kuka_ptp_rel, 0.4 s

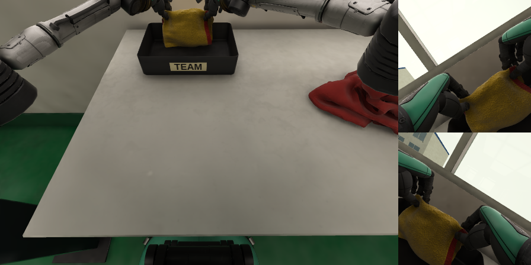R joints 114 12 -111 47 -127 18 -113, 853 -32 913, 52 23 -82, 82 14 56, 2, tips 25 34 124, 21 53 127, 6 48 124, -13 47 121, -28 49 110. L joints 100 23 -79 52 48 -25 41, 857 110 914, 53 -21 -82, -82 12 -56, 4, tips 10 -34 124, 22 -52 126, 3 -55 128, -12 -48 122, -28 -49 109. Torso joints 130. Base. Head 0 41. Camera 202 0 1148, 54 0 -84, 0 -100 0

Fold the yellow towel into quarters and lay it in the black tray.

R: PTP_REL {A1 2.32, A2 4.82, A3 0.75, A4 10.56, A5 -2.51, A6 5.85, A7 3.43}
R: GRIP(0.0)
L: PTP_REL {A1 -0.49, A2 4.66, A3 0.81, A4 9.65, A5 -2.02, A6 -6.47, A7 3.62}
L: GRIP(0.0)
